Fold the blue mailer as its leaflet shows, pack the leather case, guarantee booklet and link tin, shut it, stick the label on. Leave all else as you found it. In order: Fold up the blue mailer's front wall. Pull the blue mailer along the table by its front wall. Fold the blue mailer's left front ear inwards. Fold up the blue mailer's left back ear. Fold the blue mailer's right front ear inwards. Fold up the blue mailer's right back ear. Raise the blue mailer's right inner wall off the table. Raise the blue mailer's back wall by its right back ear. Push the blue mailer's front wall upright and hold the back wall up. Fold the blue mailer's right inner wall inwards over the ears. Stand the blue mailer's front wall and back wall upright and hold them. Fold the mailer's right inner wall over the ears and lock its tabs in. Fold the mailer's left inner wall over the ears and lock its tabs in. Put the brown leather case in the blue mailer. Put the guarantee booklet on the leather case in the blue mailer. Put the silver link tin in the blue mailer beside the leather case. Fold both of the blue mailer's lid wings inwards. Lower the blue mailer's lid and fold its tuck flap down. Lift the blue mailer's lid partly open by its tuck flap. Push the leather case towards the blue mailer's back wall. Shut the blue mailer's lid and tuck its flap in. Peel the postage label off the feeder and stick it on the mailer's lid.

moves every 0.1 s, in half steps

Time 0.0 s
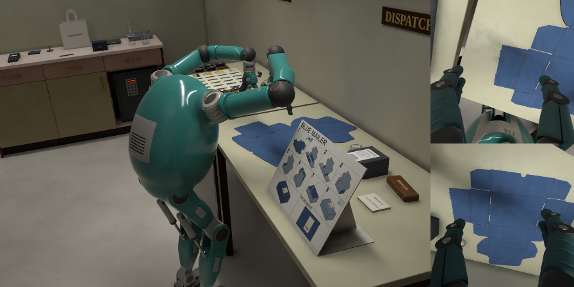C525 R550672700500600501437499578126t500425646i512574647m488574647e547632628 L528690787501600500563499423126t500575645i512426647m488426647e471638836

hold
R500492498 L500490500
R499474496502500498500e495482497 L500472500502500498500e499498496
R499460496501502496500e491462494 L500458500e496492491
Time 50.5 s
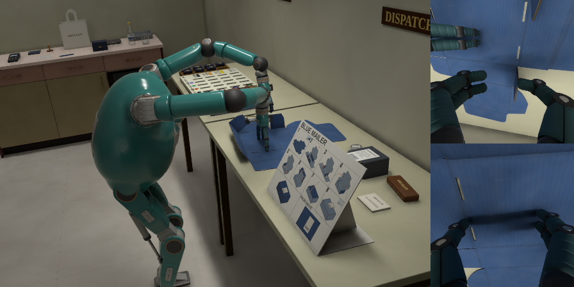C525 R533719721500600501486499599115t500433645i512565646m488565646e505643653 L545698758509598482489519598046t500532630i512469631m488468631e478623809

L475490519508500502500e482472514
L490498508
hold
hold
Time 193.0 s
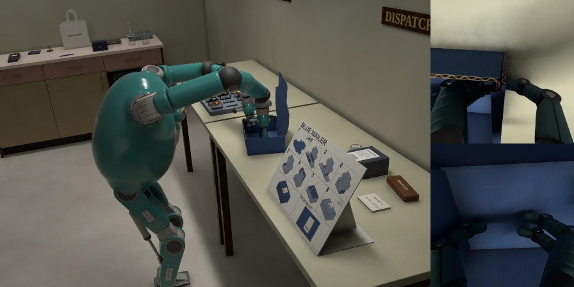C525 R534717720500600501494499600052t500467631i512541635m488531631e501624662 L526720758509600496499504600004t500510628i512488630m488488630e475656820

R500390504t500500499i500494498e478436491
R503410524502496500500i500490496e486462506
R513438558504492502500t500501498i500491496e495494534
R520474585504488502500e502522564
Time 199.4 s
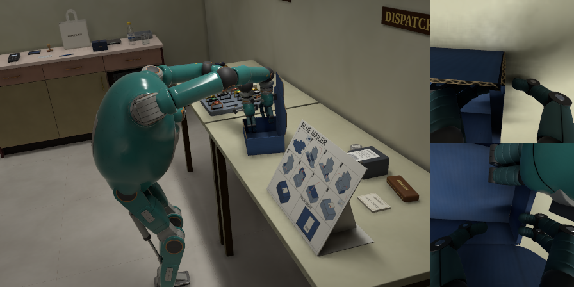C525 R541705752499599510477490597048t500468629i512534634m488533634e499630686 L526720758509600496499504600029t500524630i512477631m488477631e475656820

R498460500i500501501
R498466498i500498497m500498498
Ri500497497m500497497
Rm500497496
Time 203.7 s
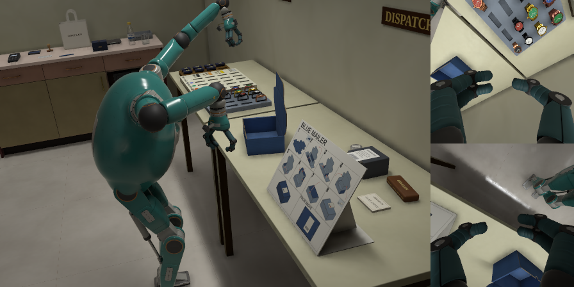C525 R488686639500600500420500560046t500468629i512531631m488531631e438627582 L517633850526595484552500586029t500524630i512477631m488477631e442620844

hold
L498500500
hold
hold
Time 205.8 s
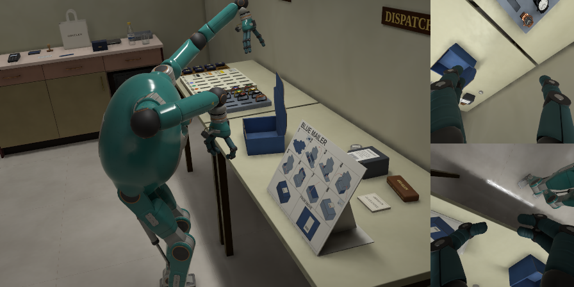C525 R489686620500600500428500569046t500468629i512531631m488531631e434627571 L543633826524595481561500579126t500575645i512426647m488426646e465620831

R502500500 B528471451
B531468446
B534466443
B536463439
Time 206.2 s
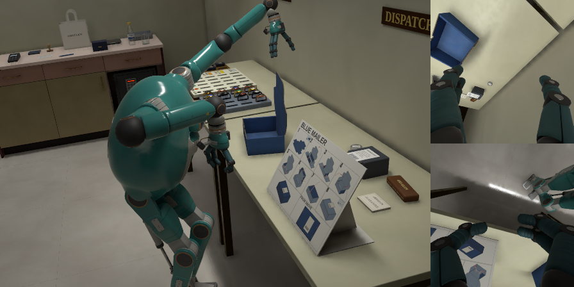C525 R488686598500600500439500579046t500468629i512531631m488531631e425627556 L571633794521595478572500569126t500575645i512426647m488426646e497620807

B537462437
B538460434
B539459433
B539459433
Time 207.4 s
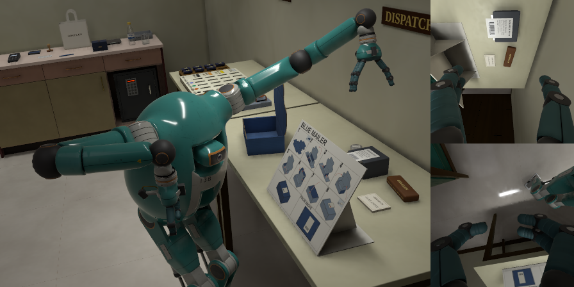C525 R454686517500600500491500600046t500468629i512531631m488531631e378627515 L629633637506595470598500520126t500575645i512426647m488426646e574620689

B523477462
B519481467
B515485474
B511490482
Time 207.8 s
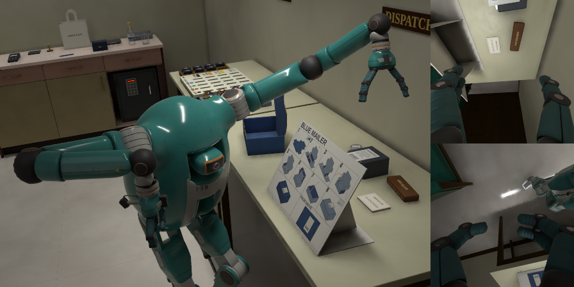C525 R442686504500600500501500600046t500468629i512531631m488531631e367627511 L630633605503595470600500509126t500575645i512426647m488426646e580620664

B507494489
hold
hold
hold
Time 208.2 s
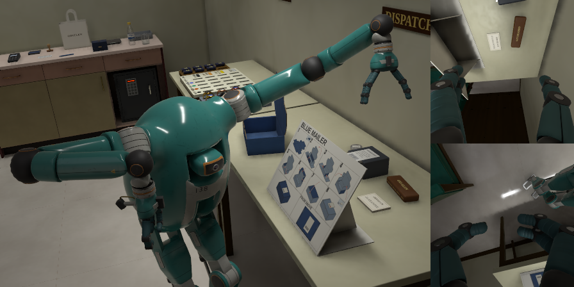C525 R441686503500600500503500600046t500468629i512531631m488531631e365627510 L630633602502595470600500508126t500575645i512426647m488426646e581620659

hold
hold
hold
hold
hold
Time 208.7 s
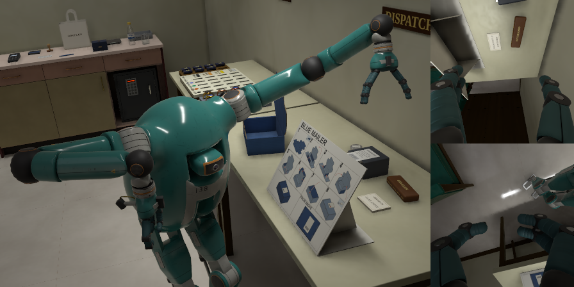C525 R441686503500600500503500600046t500468629i512531631m488531631e366627510 L630633602502595470600500508126t500575645i512426647m488426646e581620659

L513540500502500501500t500491500i500509500m500509500
L526578499504500501500t500487500i500512500m500512500
L533596500504500501500t500488500i500511500m500511500
L531592498503500500500t500492500i500511500m500511500
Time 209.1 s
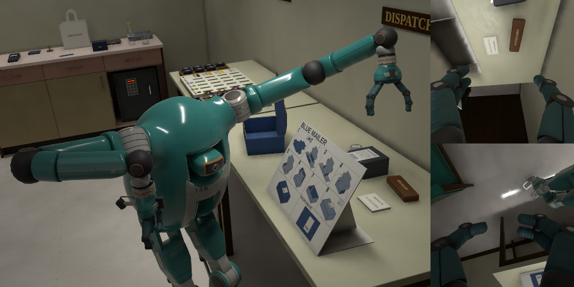C525 R441686503500600500503500600046t500468629i512531631m488531631e365627510 L634647602502596472600500508108t500563646i512437647m488438647e582626661

L531592498506500499500t500494500i500511500m500511500
L531592498506500499500t500495500i500511500m500511500
L531594498504500501500t500494500i500511500m500511500
L530594500504500501500t500493500i500504500m500504500e504528495
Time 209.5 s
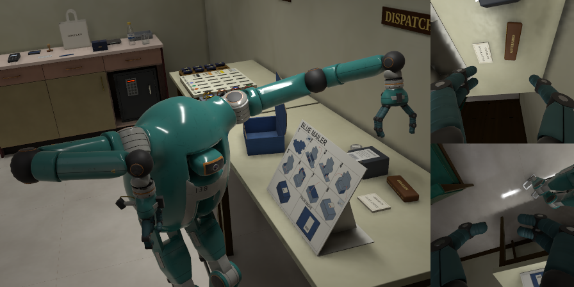C525 R441686503500600500503500600046t500468629i512531631m488531631e365627510 L641667601501597475600500507088t500556646i512450647m488451647e584633661

L530592500t500492500i500504500m500504500
L530590500504498498500t500492500i500504500m500504500
L527596498506498499500t500499500
L521592498t500489500i500512499m500513499
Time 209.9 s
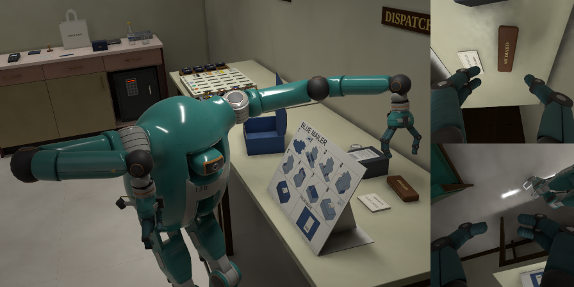C525 R441686503500600500503500600046t500468629i512531631m488531631e366627510 L647687601502598478600500508075t500548646i512455647m488455647e586641657

L513586500t500498500i500501500m500501500
L507572500t500496500i500503500m500502500
L503552500t500502499i500495500m500495500
L502532501
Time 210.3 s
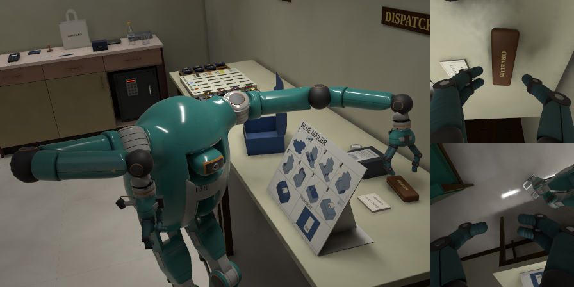C525 R441686503500600500503500600046t500468629i512531631m488531631e365627511 L649703601502598479600500508067t500544646i512459647m488459647e586648656

L500514500i500497500
L498504499502500501500t500501500
hold
hold
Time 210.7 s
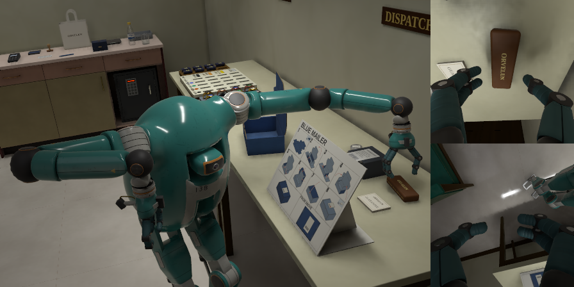C525 R441686503500600500503500600046t500468629i512531631m488531631e365627511 L649705601501598479600500508071t500545645i512456647m488457646e586649656

hold
hold
L500500503
L502500504
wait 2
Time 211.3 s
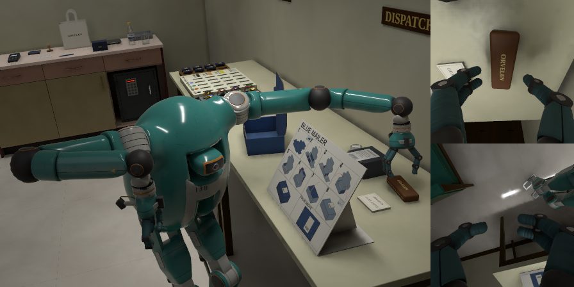C525 R441686503500600500503500600046t500468629i512531631m488531631e366627510 L649705602501598479600500508072t500545645i512456647m488457646e586649656

hold
L501530498501504498500e501506498
L504558498
L504564498500502500500
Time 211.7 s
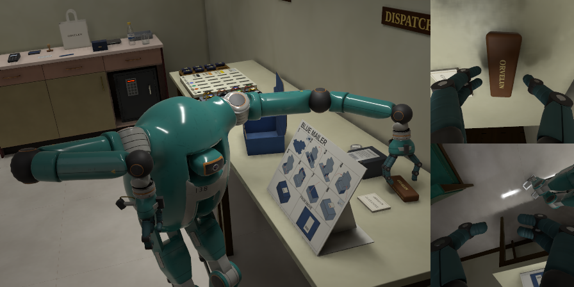C525 R441686503500600500503500600046t500468629i512531631m488531631e366627510 L649713601501598480600500506072t500545645i512456647m488457646e586651655

L503548500498502499500
L500528500
hold
hold
Lt500496500i500504500m500504500
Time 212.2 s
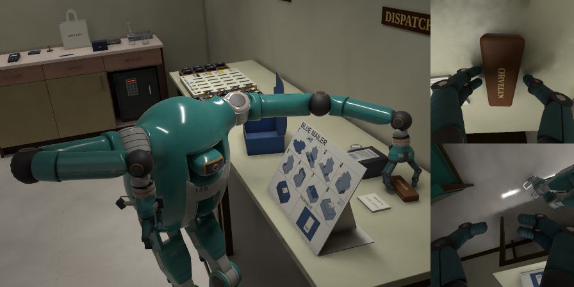C525 R441686503500600500503500600046t500468629i512531631m488531631e365627510 L650718601502598479600500505071t500545645i512456647m488457646e586654654

Lt500495500i500505500m500505500
Lt500495500i500505500m500505500
Lt500495500i500505500m500505500
Lt500495500i500505500m500505500
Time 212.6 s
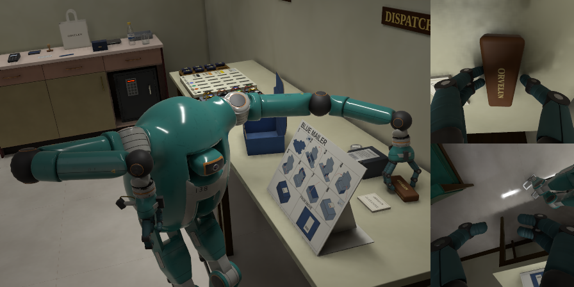C525 R441686503500600500503500600046t500468629i512531631m488531631e365627510 L650718601502598479600500505061t500540645i512461647m488462646e586654654

Lt500495500i500505500m500505500
Lt500495500i500505500m500505500
Lt500495500i500505500m500505500
Lt500499500i500501500m500501500
Lt500495499i500503499m500503499
Lt500491498i500507499m500506499
Lt500488498i500509499m500508499
Lt500489498m500508499
L500500500t500488498i500509499m500509499
Li500509498
hold
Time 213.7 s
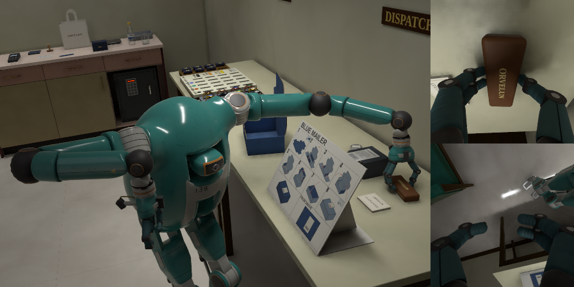C525 R441686503500600500503500600046t500468629i512531631m488531631e365627510 L650718601501598479600500505050t500534645i512467647m488467647e586654654

hold
L500460500
L500420500
L497400498
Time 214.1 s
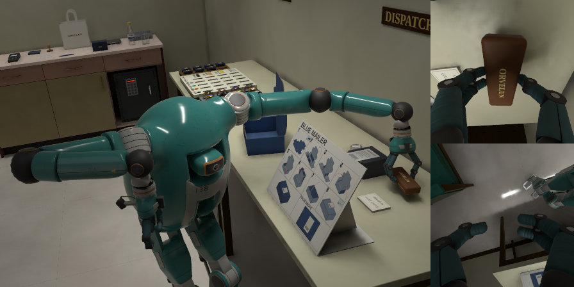C525 R441686503500600500503500600046t500468629i512531631m488531631e365627510 L650707601502598479600499505050t500534645i512467647m488467647e586650655

L490404493
L481406486
L471412478e496456505
L458422469
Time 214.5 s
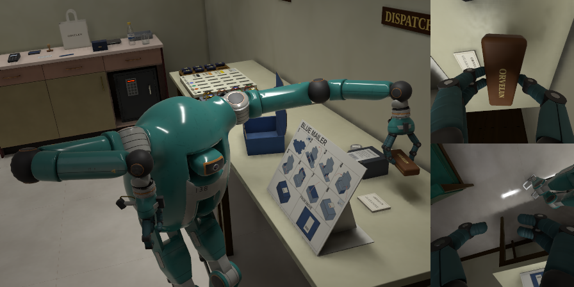C525 R441686503500600500503500600046t500468629i512531631m488531631e366627510 L646690599502598479600499505050t500534645i512467647m488467647e586641656

L447430460
L442436457
L445436456
L450442460
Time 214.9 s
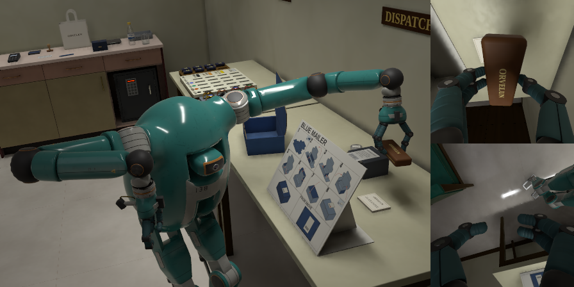C525 R441686503500600500503500600046t500468629i512531631m488531631e366627510 L633673589502598479600499506050t500534645i512467647m488467647e585636657

L455452466
L468466476
L481480486
L492492494
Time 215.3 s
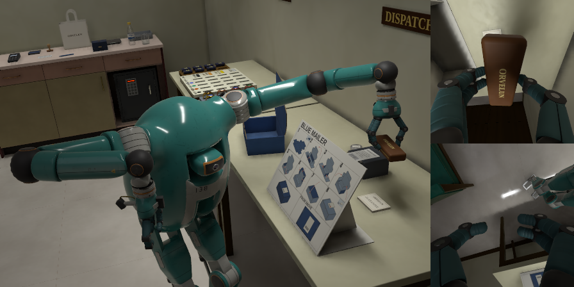C525 R441686503500600500503500600046t500468629i512531631m488531631e366627510 L627667584502598479600499506050t500534645i512467647m488467647e585633655

hold
L500498500
hold
hold
L500500500
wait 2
L498500499
hold
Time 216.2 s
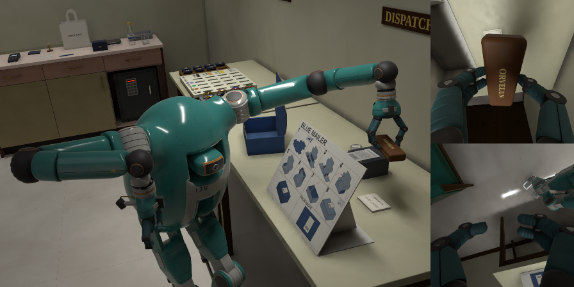C525 R441686503500600500503500600046t500468629i512531631m488531631e365627510 L627667584502598479600499506050t500534645i512467647m488467647e585633655

L500500500
hold
B497498504
B489493514
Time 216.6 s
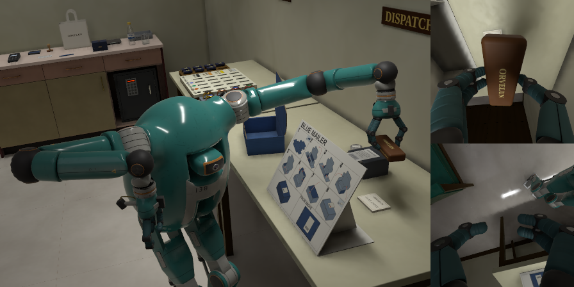C525 R441686503500600500502500600046t500468629i512531631m488531631e365627510 L627668584502598479600499506050t500534645i512467647m488467647e584633655

B478486529
B466478543
B458471554
B452467562
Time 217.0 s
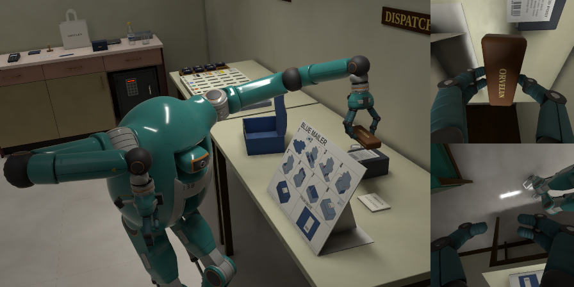C525 R439686507500600500488500599046t500468629i512531631m488531631e364627504 L611667614505598480598499520050t500534645i512467647m488467647e564633674

B450465566
B451466564
B455468559
B461473552
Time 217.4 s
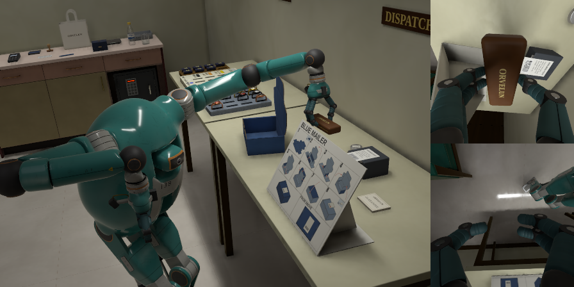C525 R435686510500600500470500595046t500468629i512531631m488531631e362627493 L583667648509598481592499538050t500534645i512467647m488467647e525633698

B470479541
B480487527
B491494512
hold
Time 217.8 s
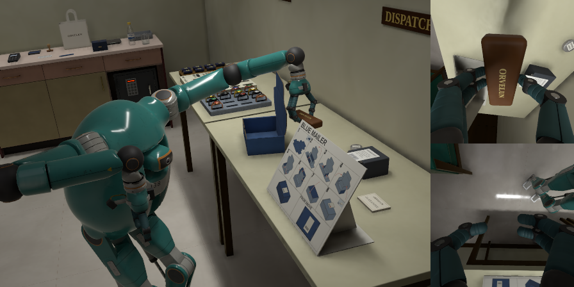C525 R433686511500600500463500593046t500468629i512531631m488531631e362627488 L572667659510598482590499545050t500534645i512467647m488467647e506633707

hold
hold
hold
hold
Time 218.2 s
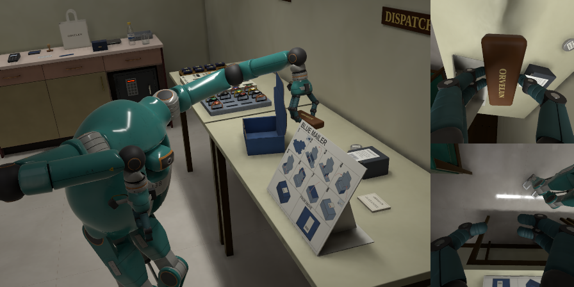C525 R434686511500600500463500593046t500468629i512531631m488531631e362627488 L573667658510598482590499544050t500534645i512467647m488467647e507633707

hold
hold
E501500
E515499
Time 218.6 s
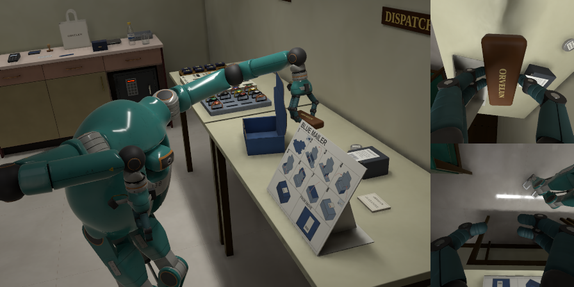C525 R434686511500600500463500593046t500468629i512531631m488531631e362627488 L573667658510598482590499544050t500534645i512467647m488467647e507633707

E542497
E576494
E607492
E627491
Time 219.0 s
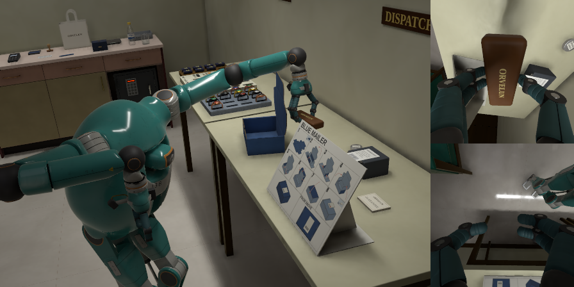C525 R434686511500600500463500593046t500468629i512531631m488531631e362627488 L573667658510598482590499544050t500534645i512467647m488467647e507633707

E633491
E622492
E598494
E563496
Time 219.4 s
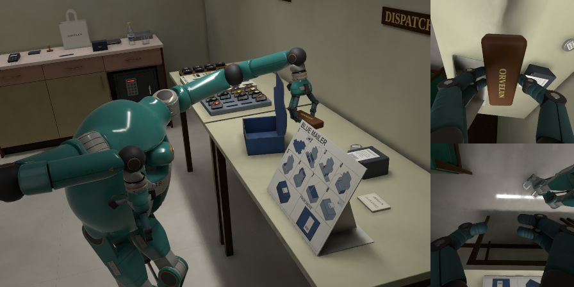C525 R434686511500600500463500593046t500468629i512531631m488531631e362627488 L573667658510598482590499544050t500534645i512467647m488467647e507633707

hold
hold
hold
hold
hold
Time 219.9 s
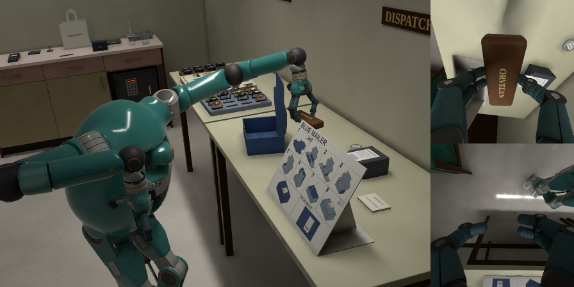C525 R434686511500600500463500593046t500468629i512531631m488531631e362627488 L573667658510598482590499544050t500534645i512467647m488467647e507633707

hold
L459504490500504500500
L417510481500508500500
L399514478500508500500
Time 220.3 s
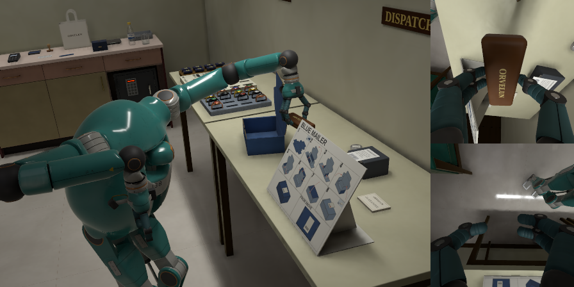C525 R434686511500600500463500593046t500468629i512531631m488531631e362627488 L562669656510598482591499541050t500534645i512467647m488467647e504633712

L397514477499508502500
L400514481499510502500
L401516488499512502500
L409520512499512502500
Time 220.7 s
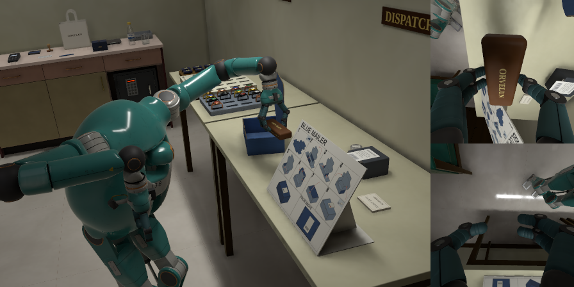C525 R434686511500600500463500593046t500468629i512531631m488531631e362627488 L541673652508598481594499534050t500534645i512467647m488467647e495632723

L422524542499512502500
L449526572499510502500
L472526588499510502500
L488524597499510502500
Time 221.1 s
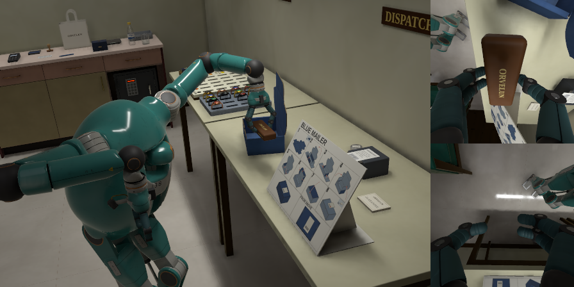C525 R434686511500600500463500593046t500468629i512531631m488531631e362627488 L531679668506598480596500526050t500534645i512467647m488467647e479625734

L496524600500508500500
L498522599500508500500
L498522599500508500500e444478516
L498522599500508500500
